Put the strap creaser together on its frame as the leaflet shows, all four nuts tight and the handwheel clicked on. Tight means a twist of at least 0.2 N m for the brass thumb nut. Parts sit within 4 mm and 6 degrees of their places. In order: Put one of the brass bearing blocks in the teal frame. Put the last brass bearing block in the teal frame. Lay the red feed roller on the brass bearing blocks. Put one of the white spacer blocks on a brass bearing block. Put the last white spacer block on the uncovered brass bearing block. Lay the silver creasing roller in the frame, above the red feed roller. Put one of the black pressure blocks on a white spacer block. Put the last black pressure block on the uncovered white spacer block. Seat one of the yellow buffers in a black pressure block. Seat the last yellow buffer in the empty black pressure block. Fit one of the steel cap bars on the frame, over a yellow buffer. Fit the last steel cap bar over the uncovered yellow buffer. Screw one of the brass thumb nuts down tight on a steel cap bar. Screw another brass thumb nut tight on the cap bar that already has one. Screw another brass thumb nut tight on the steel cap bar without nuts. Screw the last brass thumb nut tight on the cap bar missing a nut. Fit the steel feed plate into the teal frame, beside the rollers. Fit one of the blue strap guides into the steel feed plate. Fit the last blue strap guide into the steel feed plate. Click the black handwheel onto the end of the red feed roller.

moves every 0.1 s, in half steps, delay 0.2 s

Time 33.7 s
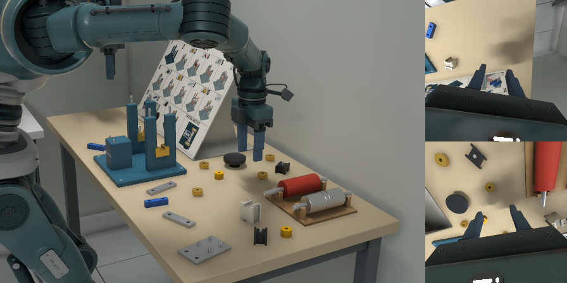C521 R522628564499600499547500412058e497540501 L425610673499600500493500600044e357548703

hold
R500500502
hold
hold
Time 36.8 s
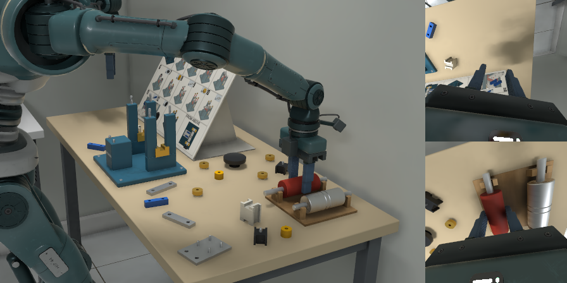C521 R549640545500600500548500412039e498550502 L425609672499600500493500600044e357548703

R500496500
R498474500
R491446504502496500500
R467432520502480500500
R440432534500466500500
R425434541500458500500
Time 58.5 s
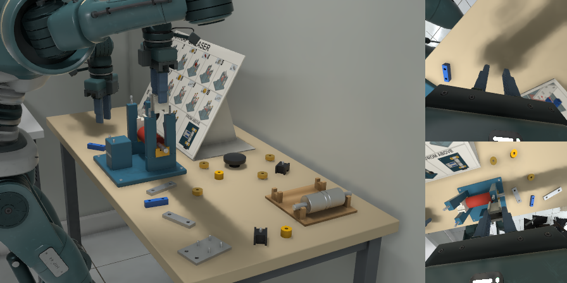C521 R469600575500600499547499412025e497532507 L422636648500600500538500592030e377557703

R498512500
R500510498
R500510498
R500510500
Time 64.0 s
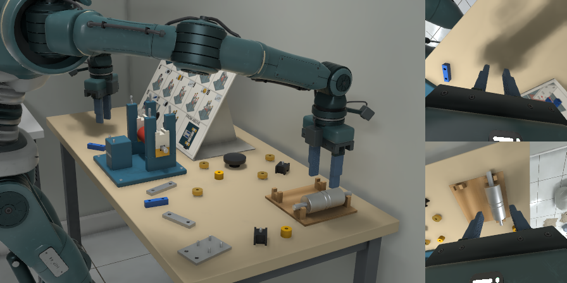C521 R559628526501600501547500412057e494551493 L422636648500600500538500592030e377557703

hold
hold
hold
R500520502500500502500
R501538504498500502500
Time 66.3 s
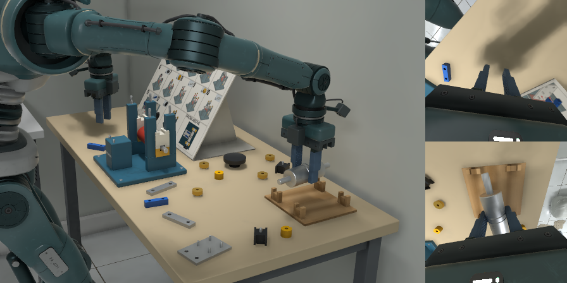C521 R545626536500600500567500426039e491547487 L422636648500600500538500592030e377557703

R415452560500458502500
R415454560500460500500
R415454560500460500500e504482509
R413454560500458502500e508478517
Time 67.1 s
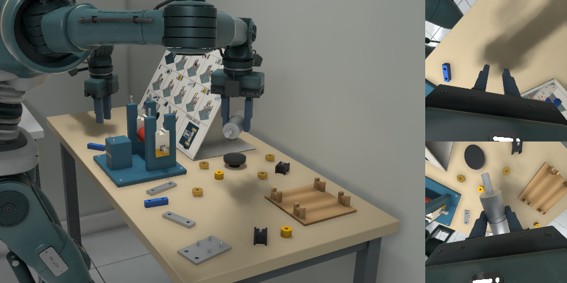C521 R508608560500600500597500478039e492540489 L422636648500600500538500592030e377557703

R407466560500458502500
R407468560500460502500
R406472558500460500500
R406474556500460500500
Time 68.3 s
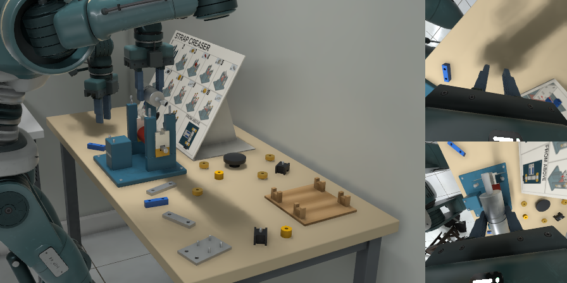C521 R462604588499600499588501548039e500533525 L422636648500600500538500592030e377557703

hold
R500498500
hold
hold
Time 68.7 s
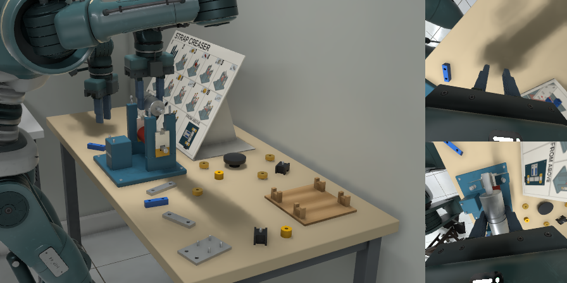C521 R462608588499600500588501548039e500536526 L422636648500600500538500592030e377557703

hold
R500512500498500498500
R500526498
R498530498
R498524498
R500514500
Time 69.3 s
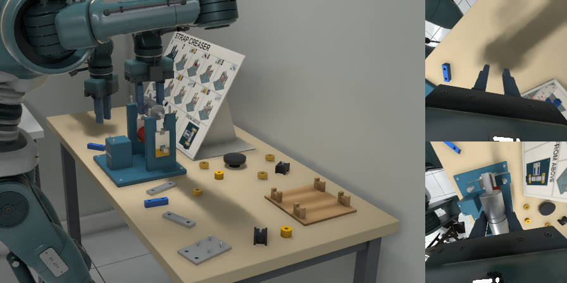C521 R462612588500600498588501548039e500537527 L422636648500600500538500592030e377557703

R502506500
R500500500
R500498500498502500500
hold
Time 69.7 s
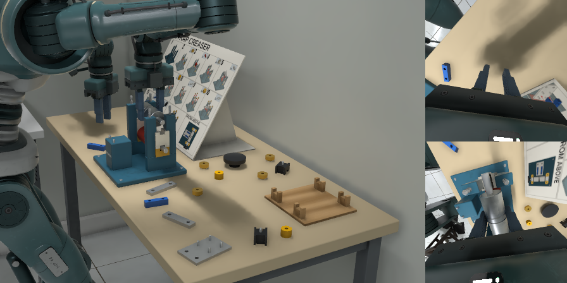C521 R462615588500600499588501548039e501539527 L422636648500600500538500592030e377557703

R500498500500500500500
hold
hold
R500500500
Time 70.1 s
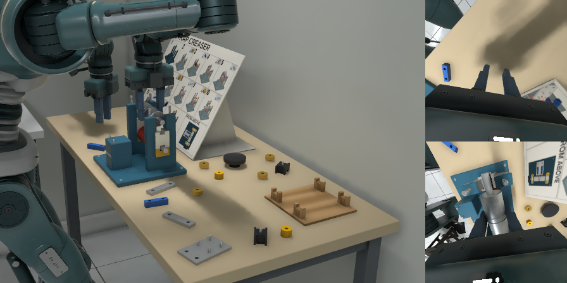C521 R462615588500600498588501547039e501539528 L422636648500600500538500592030e377557703

R498504500
R498508500498500498500
R500508500
R500508500500500500500
R500508500
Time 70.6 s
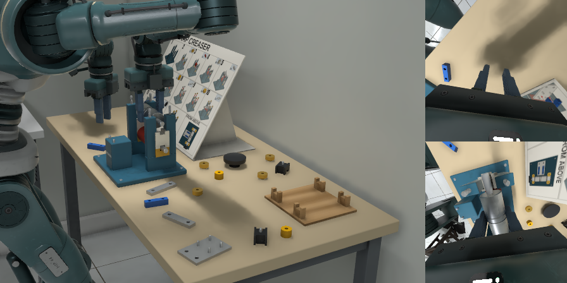C521 R461616588500600497588501547039e501540529 L422636648500600500538500592030e377557703

R500508500
R500508500
R500508500
R500510500
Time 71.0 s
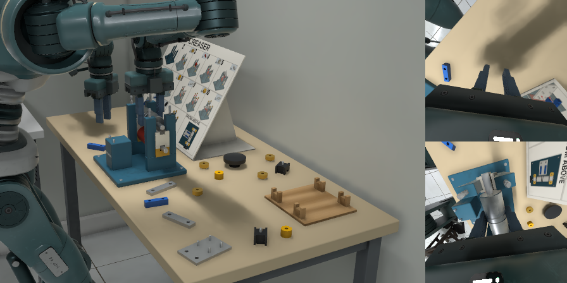C521 R462618588500600498588501547039e501541529 L422636648500600500538500592030e377557703

R500510500
R498508500
R500506500
R500498500
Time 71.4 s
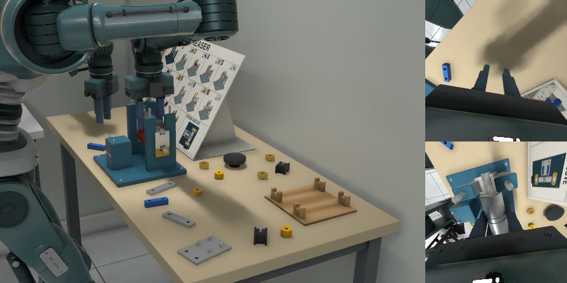C521 R462621588500600498588501547039e501543529 L422636648500600500538500592030e377557703

hold
hold
hold
hold
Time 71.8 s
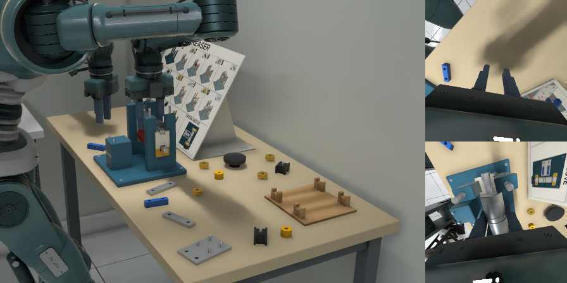C521 R462621588500600498588501547039e501543529 L422636648500600500538500592030e377557703

hold
R500500498500500500514
R500500498500500498509
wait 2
R500494500
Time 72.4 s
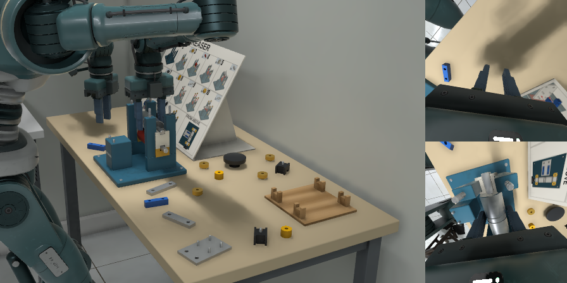C521 R461621588501600498588500547048e501543529 L422636648500600500538500592030e377557703

R500470502
R502444502500504500500
R514430499500518502500
R528432496500536502503
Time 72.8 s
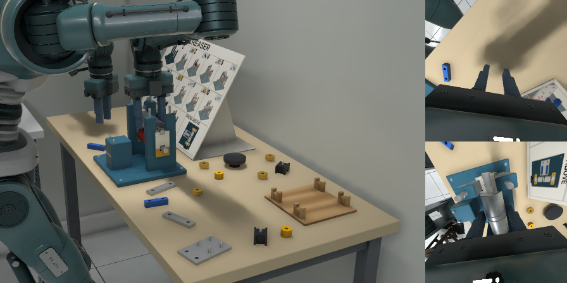C521 R462617588501600498588500547048e501540528 L422636648500600500538500592030e377557703

R540454495500552500500
R548478495500562500494e495484470
R552492495500568500500
R554496492500570500496
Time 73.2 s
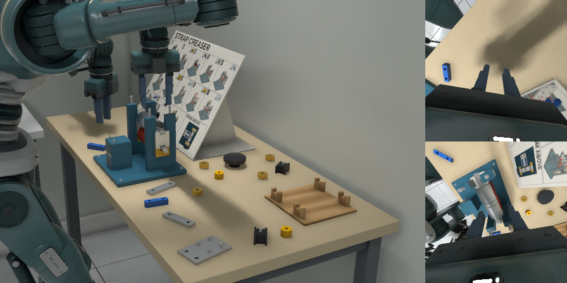C521 R468605587500600498598500520050e500535521 L422636648500600500538500592030e377557703

R554500492500570500500
R554500494500568500500
R552500495500568498500
R550502495500568498500e497496486
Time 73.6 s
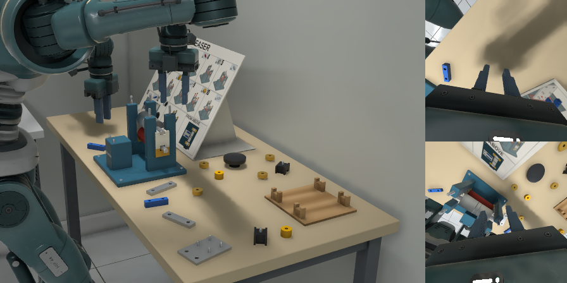C521 R478604586499600499597501474042e499535516 L422636648500600500538500592030e377557703

R550504495500568500500e497496486
R550506493500568500496
R552506495500568500500
R550510495500568498500
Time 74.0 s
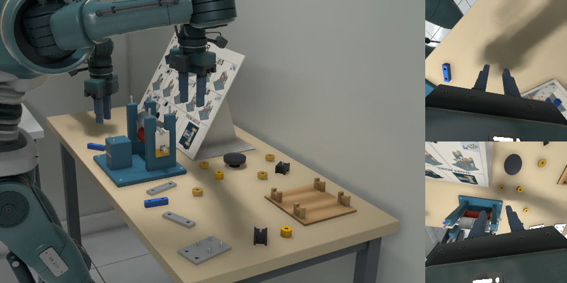C521 R489604585499600499572500431042e499535513 L422636648500600500538500592030e377557703

R550512495500568498500
R550514493500570498497
R550514493500570500500e500502498
R548516495500568500500
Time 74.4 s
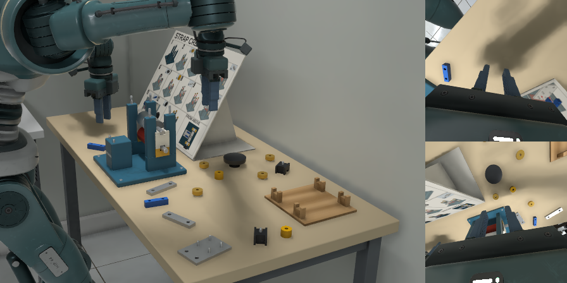C521 R501607584499600499523500403035e499537511 L422636648500600500538500592030e377557703

R546516496500568498500
R546518496500568498497
R548520493502568498507
R546524494500568500500
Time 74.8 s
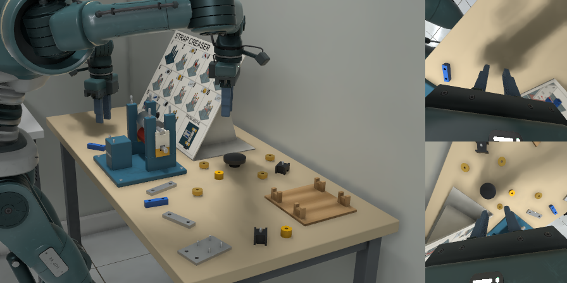C521 R511610583499600500472499404032e499538511 L422636648500600500538500592030e377557703

R546524494500570500500
R546526496500570498497e503506514
R546526494500568498507
R546526494500568500500
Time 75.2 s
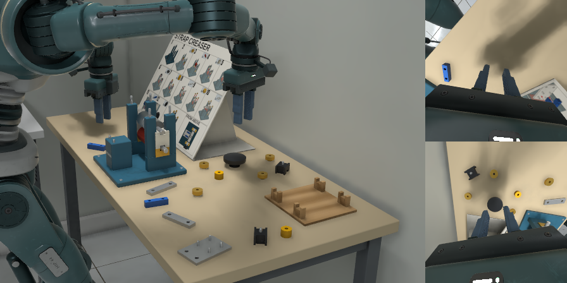C521 R520614582499600500434499425032e500540512 L422636648500600500538500592030e377557703

R544526494500568500500
R544528496500568498497
R544526496500570498500
R544528494500570498500
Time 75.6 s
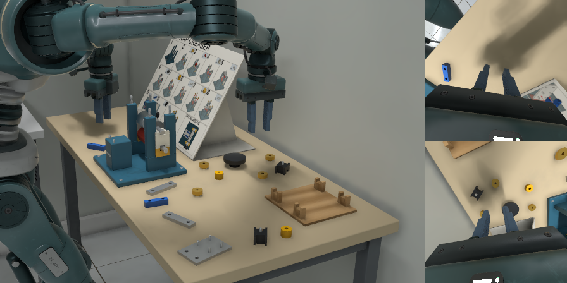C521 R531621581500600500404500473029e501543517 L422636648500600500538500592030e377557703

R546526494502568498500
R542528495502564500500
R530530497500550500500
R520532498500534500503e503512522
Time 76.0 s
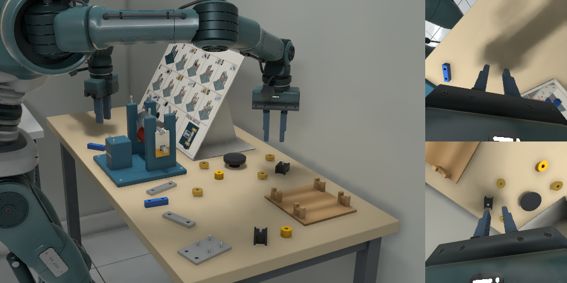C521 R540626580501600500403501524026e501548521 L422636648500600500538500592030e377557703

R512524497e501504514
R506512499500504498495
R500504500
hold
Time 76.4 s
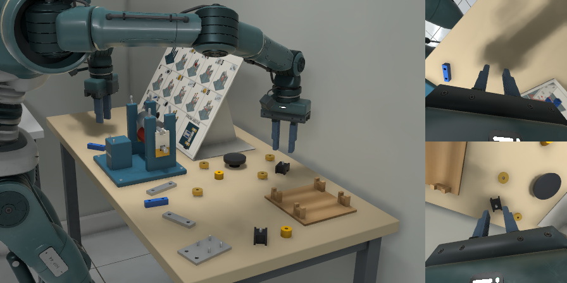C521 R544632580500600500410500543027e501549524 L422636648500600500538500592030e377557703

hold
hold
hold
R500518502500500502500
R498536502
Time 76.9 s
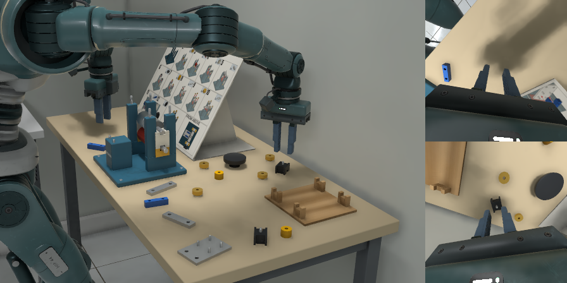C521 R544632580501600500410501543024e501549524 L422636648500600500538500592030e377557703

R498542502500500502500
R500534500500498502476
R500520500
R500506500500500500500
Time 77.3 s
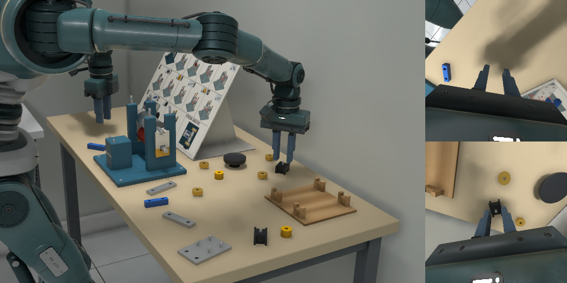C521 R544640580499600500410499543020e501554527 L422636648500600500538500592030e377557703

hold
R500500500
hold
R500496500
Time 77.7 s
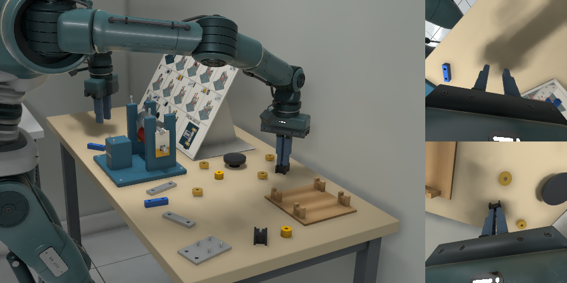C521 R544641580499600500410499543004e501555527 L422636648500600500538500592030e377557703

R498472500500498500500
R492446502500492500500
R467434509500472500500
R442436515500448500500
R427436520500434500500
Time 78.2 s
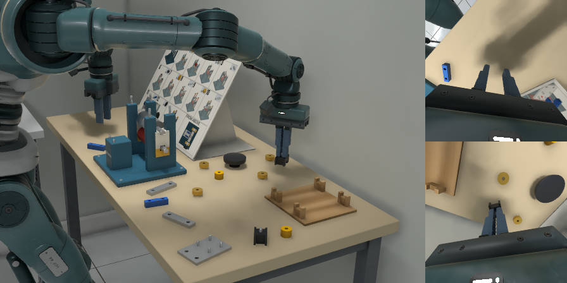C521 R541632581499600500406499535004e501549524 L422636648500600500538500592030e377557703

R424440519500432502500
R423440521500432502500
R422442519500432502500
R422442519500432500500
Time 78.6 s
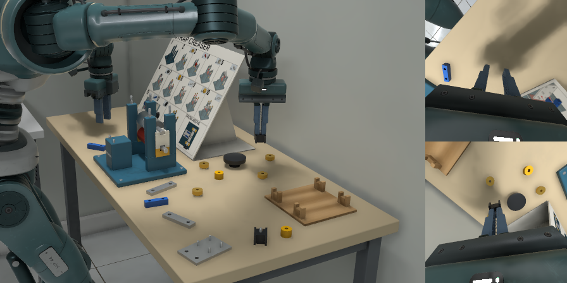C521 R525619585500600500401500487004e500540518 L422636648500600500538500592030e377557703

R422446519500432500500
R420450520500432502500e495468503
R419452522500432502500
R417454523500432500500
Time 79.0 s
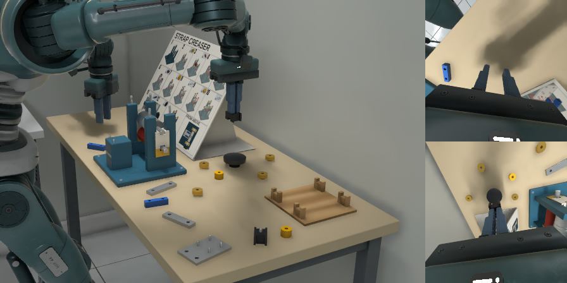C521 R509607589500600500420500440004e499534516 L422636648500600500538500592030e377557703

R415458521500432500500
R413464522500432500500
R413470522500434500500
R411472524500432500500
